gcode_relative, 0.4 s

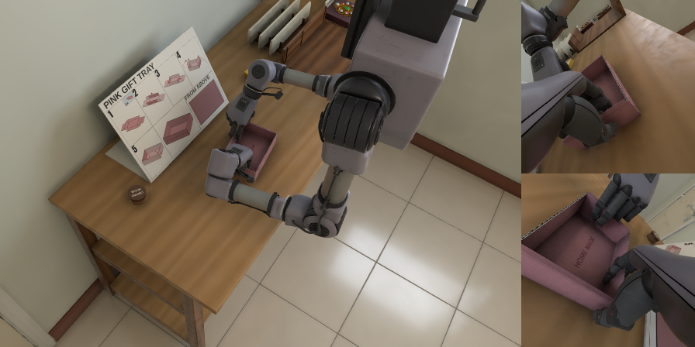R 398 -90 16, 11 -2 -99, 11 99 0, 40, tips 14 17 124, 23 73 124, 5 71 124, -12 43 56, -28 41 51. L 321 63 28, 0 -8 -100, -1 100 -8, 9, tips 15 -37 123, 22 -60 124, 5 -61 124, -11 -41 61, -27 -38 55. Base. Camera 10 874 1292, 17 -54 -82, -92 -40 7

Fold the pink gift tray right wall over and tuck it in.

T1 G91 G1 X0.0 Y0.0 Z0.0 A0.0 B0.0 C0.0 S25.3
T1 M100 (thumb) -1.0 -1.4 0.9
T2 G91 G1 X-1.1 Y-1.2 Z-0.1 A0.2 B-0.1 C-0.3 S0.4
T2 M100 (thumb) 1.1 -6.2 -2.8
T2 M100 (index) -1.1 3.1 -1.1
T2 M100 (middle) 0.0 3.1 -1.4
T2 M100 (ring) 0.0 -1.0 -1.5
